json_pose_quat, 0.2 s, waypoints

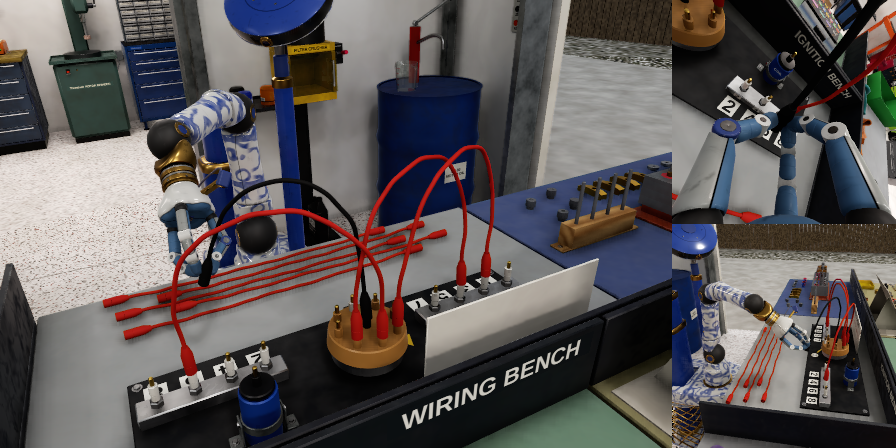R 555 -211 188, 80 -3 -60, 12 -97 21, 7, tips 0 -15 145, 7 8 144, -3 8 143. Base. Camera 1258 -283 592, -82 36 -45, 42 91 -4
{"arm": {"position": [0.555, -0.211, 0.188], "rotation": [0.070, 0.889, 0.101, 0.441], "gripper": 0.007, "thumb": [0.000, -0.015, 0.145], "index": [0.007, 0.008, 0.144], "middle": [-0.003, 0.008, 0.143]}, "base": [0.000, 0.000, 0.000]}

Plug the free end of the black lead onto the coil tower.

{"arm": {"position": [0.591, -0.190, 0.191], "rotation": [0.063, 0.864, 0.047, 0.497], "gripper": 0.009, "thumb": [0.000, 0.007, 0.133], "index": [-0.014, -0.009, 0.126], "middle": [0.014, -0.008, 0.127]}}
